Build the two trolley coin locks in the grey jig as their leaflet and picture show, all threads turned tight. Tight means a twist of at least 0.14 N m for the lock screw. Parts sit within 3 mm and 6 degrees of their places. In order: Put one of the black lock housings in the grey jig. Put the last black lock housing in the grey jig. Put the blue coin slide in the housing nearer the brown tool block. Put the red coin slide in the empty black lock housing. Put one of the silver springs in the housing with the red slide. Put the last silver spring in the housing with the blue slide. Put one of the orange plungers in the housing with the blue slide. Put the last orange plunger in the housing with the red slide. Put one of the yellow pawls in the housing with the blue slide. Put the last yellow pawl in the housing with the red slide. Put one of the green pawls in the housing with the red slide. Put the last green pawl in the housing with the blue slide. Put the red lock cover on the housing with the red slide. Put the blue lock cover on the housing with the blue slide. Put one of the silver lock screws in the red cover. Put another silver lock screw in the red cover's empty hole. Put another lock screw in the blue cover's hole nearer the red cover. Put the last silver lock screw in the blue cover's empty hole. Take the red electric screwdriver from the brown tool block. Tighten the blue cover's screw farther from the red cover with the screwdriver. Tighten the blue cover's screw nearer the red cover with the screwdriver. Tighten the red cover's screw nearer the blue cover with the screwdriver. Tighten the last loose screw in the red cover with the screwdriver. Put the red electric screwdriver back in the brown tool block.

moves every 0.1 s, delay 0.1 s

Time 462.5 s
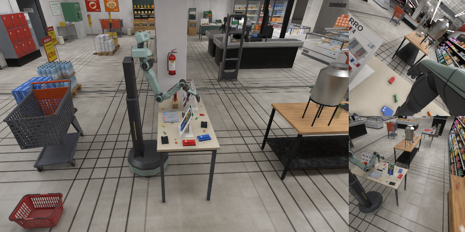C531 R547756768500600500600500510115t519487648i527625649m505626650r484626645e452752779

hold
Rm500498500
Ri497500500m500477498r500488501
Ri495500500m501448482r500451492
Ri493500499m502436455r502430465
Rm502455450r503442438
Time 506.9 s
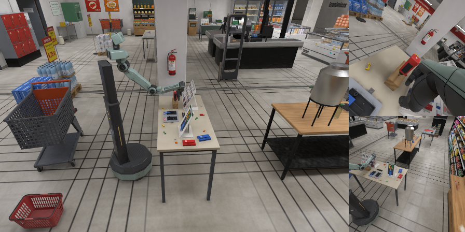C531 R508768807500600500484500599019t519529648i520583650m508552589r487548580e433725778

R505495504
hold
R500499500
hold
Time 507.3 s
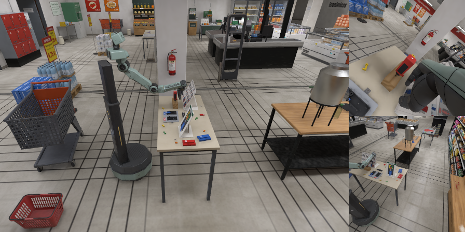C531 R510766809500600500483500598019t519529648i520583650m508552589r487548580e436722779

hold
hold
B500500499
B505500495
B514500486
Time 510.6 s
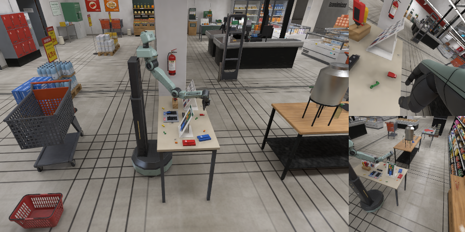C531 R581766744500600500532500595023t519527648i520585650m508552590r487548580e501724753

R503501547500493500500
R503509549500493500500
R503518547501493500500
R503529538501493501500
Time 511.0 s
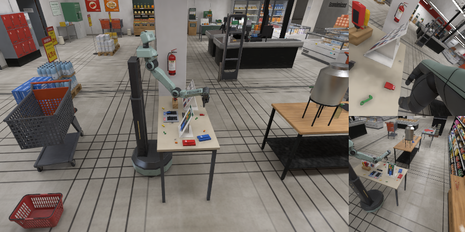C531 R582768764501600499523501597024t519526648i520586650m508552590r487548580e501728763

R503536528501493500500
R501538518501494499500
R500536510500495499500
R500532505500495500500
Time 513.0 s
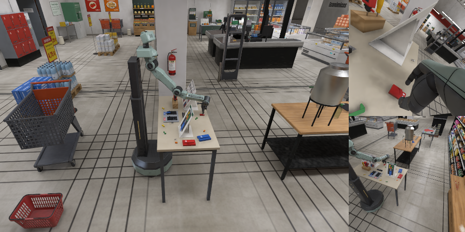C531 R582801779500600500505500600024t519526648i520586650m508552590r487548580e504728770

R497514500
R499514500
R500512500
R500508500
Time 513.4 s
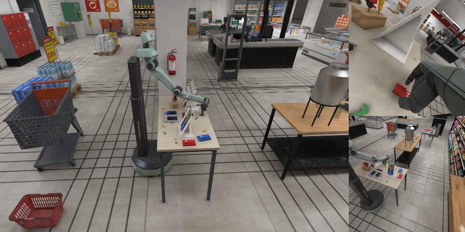C531 R581806779500600500505500600024t519526648i520586650m508552590r487548580e504727770

R500504500
R500502500
hold
hold
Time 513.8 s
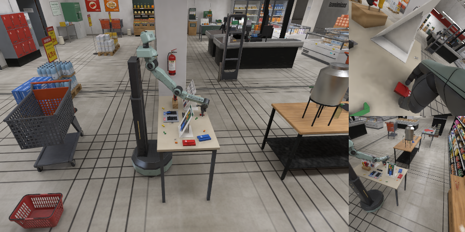C531 R581808779500600500505500600024t519526648i520586650m508552590r487548580e505726769

Rt500502500i500498500
Rt500505500i500494500
hold
Rt500504500i500494500
Rt500503500i501494500
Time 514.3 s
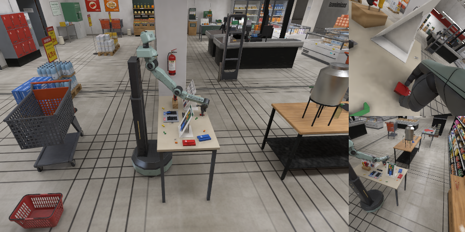C531 R581808779500600500505500600017t519531648i520581650m508552590r487548580e505726769

Rt500503500i501494500
Rt500499500i500498499
R500500500t501505499i501495498m500500499r500500499
Rt501510498i501491497m500499496r500500496
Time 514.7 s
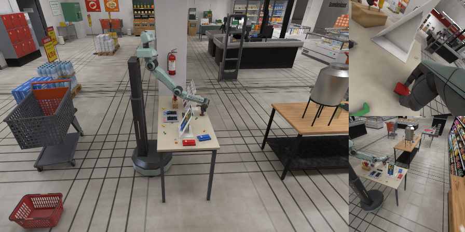C531 R581808779500600500505500600015t519531649i521577650m508552590r487548580e505726769

Rt502514497i502488497
Rt501513497m500500496r500500496
Rm500500496r500500497
Rm500500496r500500497
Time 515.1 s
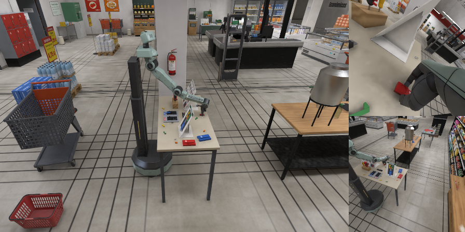C531 R581808779500600500505500600012t520533648i521577650m508552585r487548575e505726769

Rm500500496r500501497
Rm500500496r500501497
hold
R500499500m500500497r500501497
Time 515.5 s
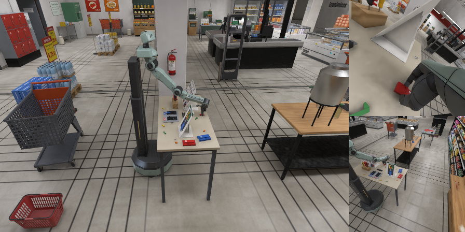C531 R581808779500600500505500600012t519533648i521577650m509552580r487549571e505726769

R500498500
R500497500m500501498r500501498
R500496500500501500500
R500495500500503500500m500502499r500502499
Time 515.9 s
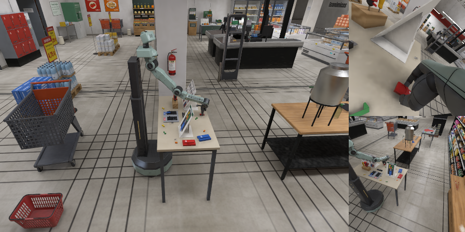C531 R581807779500600500505500600013t519533648i521577650m509553577r487550569e505726769

R500494500500505500500
R499492500500508500500
R499491499500511500500
R498489498500514500500
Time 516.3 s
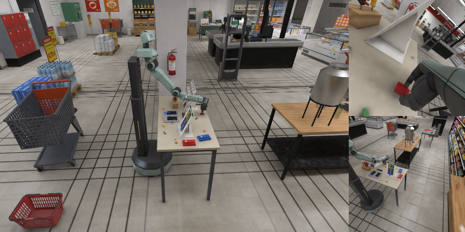C531 R581804779500600500517500598013t519533648i521577650m509554576r487552568e499732770

R496487498500516500500
R493487497501517500500
R492488495501518500500
R490490493500518500500
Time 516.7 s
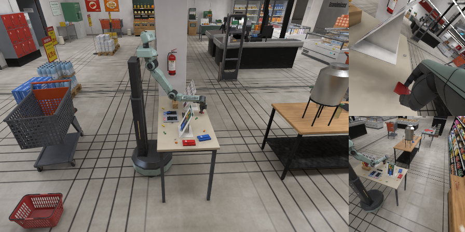C531 R579798778500600500539500592013t519533648i521577650m509554576r487552568e491739772

R488493492500518500500
R487496491500518500500
R487498491500518500500
R487500491500518500500
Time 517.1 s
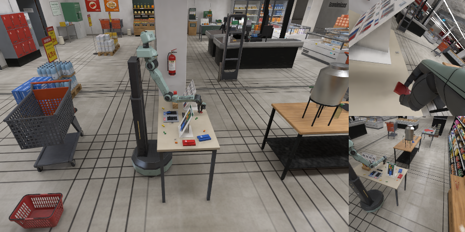C531 R574795774500600500563499577013t519533648i521577650m509554576r487552568e478746774

R488500492500517500500
R489500493500515500500t502512497
R490500493500513501500
R492501494499511501500
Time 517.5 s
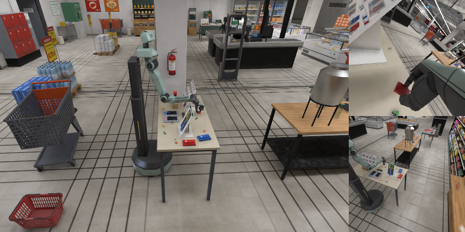C531 R568795770500600501581499559013t520533648i521577650m509554576r487552568e468751776

R493501495499510500500
R494500497500508500500
R495500497500506500500
R497500497500504500500
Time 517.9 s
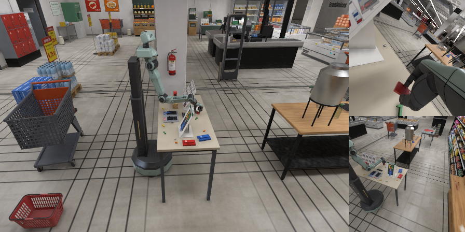C531 R565795768500600500588500547013t520533648i521577650m509554576r487552568e462753778

R498500498500503500500
hold
hold
hold
B497500500
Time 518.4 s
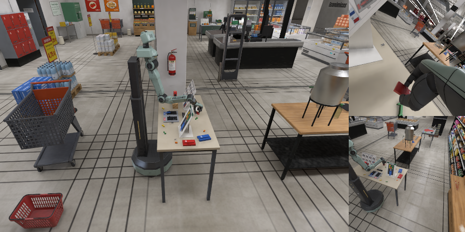C531 R565795768500600500590500544013t520533648i521577650m509554576r487552568e460754779

B489500500
B479500500
B468500500
B458500501
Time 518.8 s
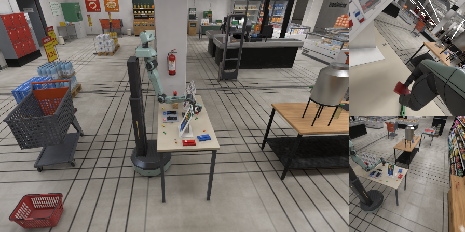C531 R561796767500600500590500544013t520533648i521577650m509554576r487552568e456754778

B451500501
B446500500
B444500500
B444500500
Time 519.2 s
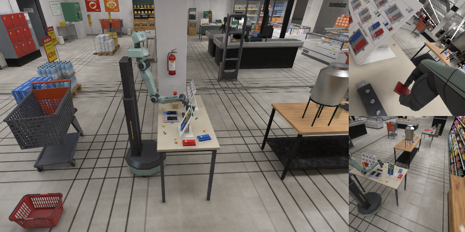C531 R539795767500600500590500544013t520533648i521577650m509554576r487552568e435754778

B447500500
B453500500
B460500500
B469500500
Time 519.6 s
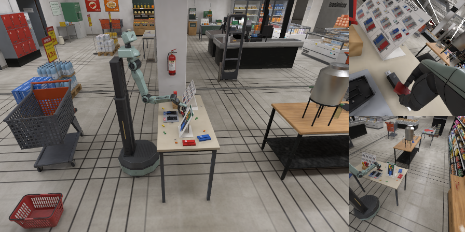C531 R513795767500600500590499544013t520533648i521577650m509554576r487552568e407754778

B479500500
B490500500
hold
hold
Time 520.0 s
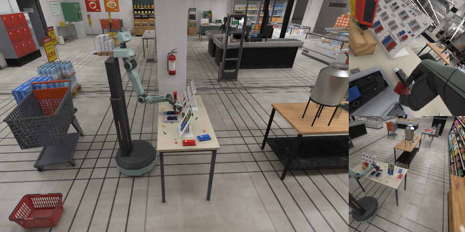C531 R505795767501600500590499544013t520533648i521577650m509554576r487552568e401754778

hold
hold
hold
R498499499500503500500
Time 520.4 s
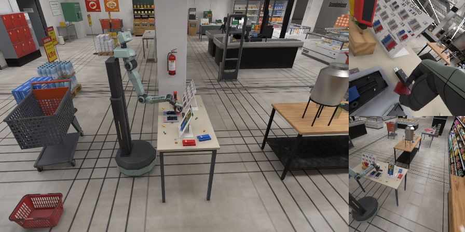C531 R506796767500600500590500544013t520533648i521577650m509554576r487552568e401754778

R498500499500505500500
R496500498500508500500
R494499497500511500500
R492499497500513500500
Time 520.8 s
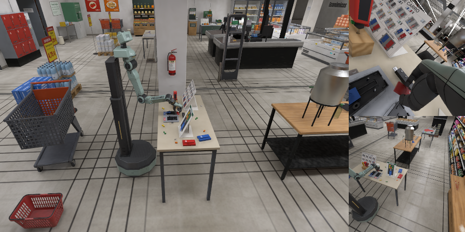C531 R505795766500600500593500537013t520533648i521577650m509554576r487552568e399754779

R491499497500515500500
R491500496500517500500
R490501495499518500500
R490500495499518500500
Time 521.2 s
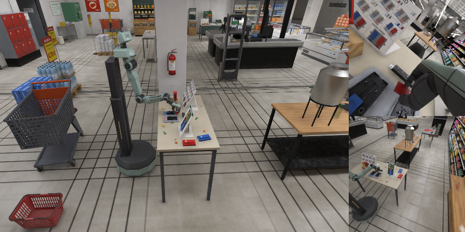C531 R501795764500600501599500511013t520533648i521577650m509554576r487552568e390756783

R490500496500518500500
R490500496500518500500
R490500495500518500500
R490500495499518500500
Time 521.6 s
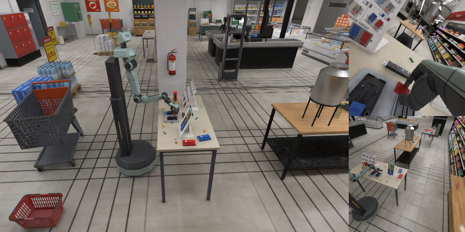C531 R496795762500600501599500483013t520533648i521577650m509554576r487552568e384757785

R490501496499518500500
R490500495500518500500
R490500495500518500500
R490500495499518501500
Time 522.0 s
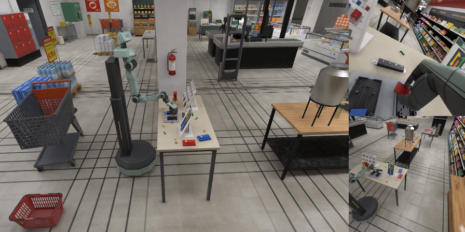C531 R492795760501600501591499459013t520533648i521577650m509554576r487552568e380758787

R490500496500517501500
R490500496500517500500
R490500495499518500500
R490500495500518501500
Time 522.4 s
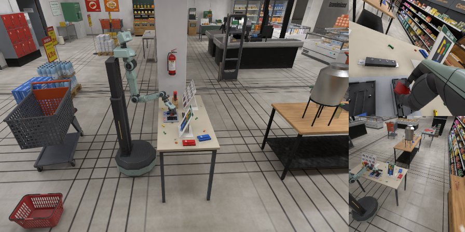C531 R488795758501600500577499436013t520533648i521577650m509554576r487552568e378758787

R490500496500518501500
R490500495500518501500
R490501495500518501500
R490501495500518500500
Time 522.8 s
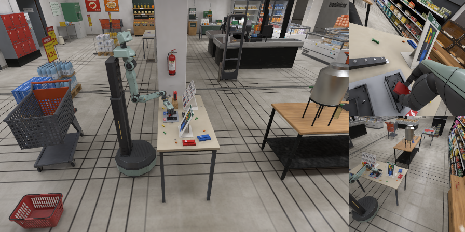C531 R483795756501600500556500417013t520533648i521577650m509554576r487552568e379758787

R491500496500518500500
R492501496500517501500
R492502496500515501500
R493503497500514501500
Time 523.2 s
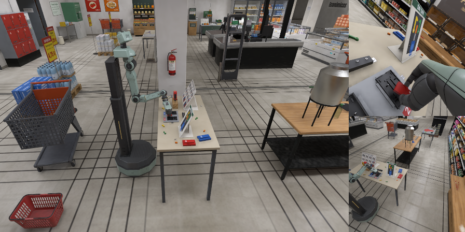C531 R478796754501600500528500404013t520533648i521577650m509554576r487552568e382758787

R494504497500512501500
R496505498500510501500
R498505499500509500500
R499505500499507500500
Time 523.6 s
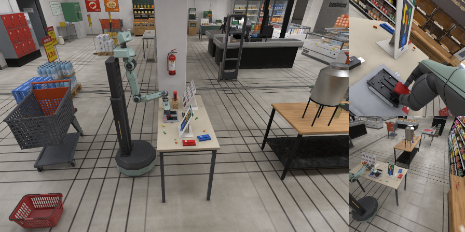C531 R476797753500600500513500401013t520533648i521577650m509554576r487552568e384757787

R499506500500505501500
R500507500500503501500
R500507499500501500500
R500504500
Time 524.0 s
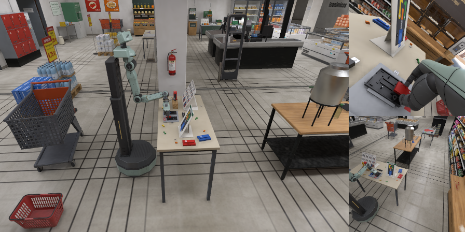C531 R476800752500600500504500400013t520533648i521577650m509554576r487552568e386757787

hold
hold
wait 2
R500502500501501500500
R501504499
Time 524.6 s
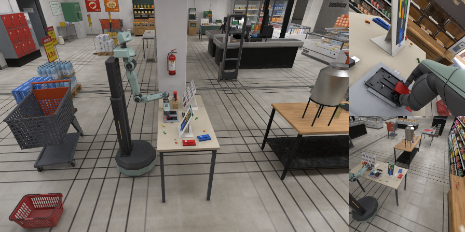C531 R476801752500600500504500400013t520533648i521577650m509554576r487552568e385757787

R501504499501501501500
R501503500
R500502500500500500500
R499502500
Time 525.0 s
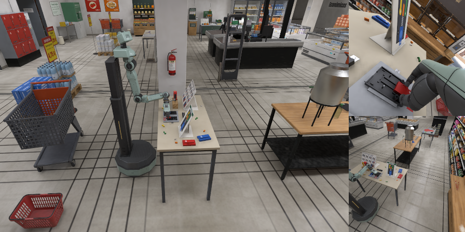C531 R476803752499600501503501400013t520533648i521577650m509554576r487552568e386757787

R498502500
R498502500
R499501500
R500501500
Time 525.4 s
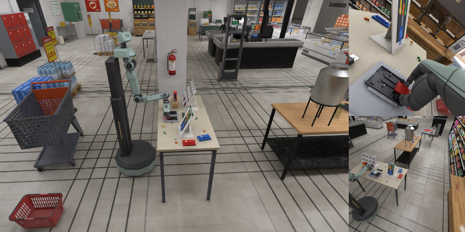C531 R476803752499600501503501400013t520533648i521577650m509554576r487552568e385757787

R500502500
R501501500
hold
hold
